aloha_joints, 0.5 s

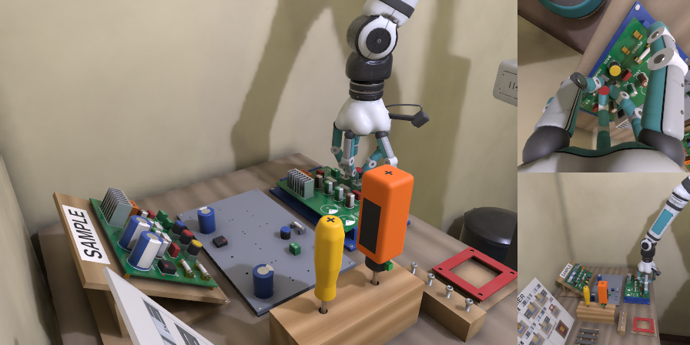R joints 8 26 126 0 28 -8, 470 -54 60, 0 0 -100, 100 2 0, 11, tips 0 -12 146, 90 -30 145, 8 11 146, -8 11 145, -89 -29 145. Torso joints 714. Base. Camera 790 604 420, -16 -88 -45, -98 19 -3
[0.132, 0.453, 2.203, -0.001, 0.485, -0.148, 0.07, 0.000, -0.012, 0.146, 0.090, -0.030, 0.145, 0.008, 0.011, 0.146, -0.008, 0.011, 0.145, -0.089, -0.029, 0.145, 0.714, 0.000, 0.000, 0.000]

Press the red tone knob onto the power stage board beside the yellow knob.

[0.196, 0.465, 2.198, 0.216, 0.498, -0.404, 0.00, 0.000, 0.011, 0.129, 0.089, -0.029, 0.145, -0.006, -0.008, 0.131, 0.006, -0.004, 0.132, -0.090, -0.029, 0.145, 0.714, 0.000, 0.000, 0.000]
